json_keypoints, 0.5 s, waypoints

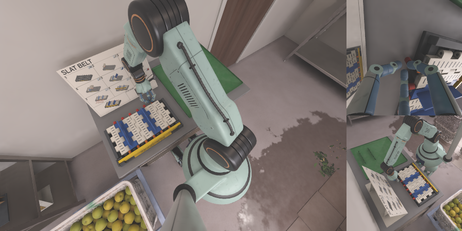R 423 95 826, -31 0 -95, -91 29 30, 13, tips 0 -15 147, 12 9 146, -12 7 146. Base. Head -34 68. Camera 21 178 1481, 32 -21 -92, -55 -83 0
{"arm": {"points": [460.8, 95.0, 940.0, 438.1, 90.1, 821.1, 408.0, 99.6, 831.1], "thumb": [0.0, -14.6, 146.6], "index": [12.3, 8.5, 146.5], "middle": [-12.2, 7.0, 146.5]}, "base": [0.0, 0.0, 0.000], "head": [-0.588, 1.181]}

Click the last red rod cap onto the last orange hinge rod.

{"arm": {"points": [480.1, 86.7, 939.9, 457.3, 81.9, 821.0, 427.7, 91.2, 830.8], "thumb": [0.0, -14.8, 147.0], "index": [12.2, 6.7, 146.5], "middle": [-12.3, 7.1, 146.4]}, "base": [0.0, -0.1, 0.000], "head": [-0.586, 1.180]}
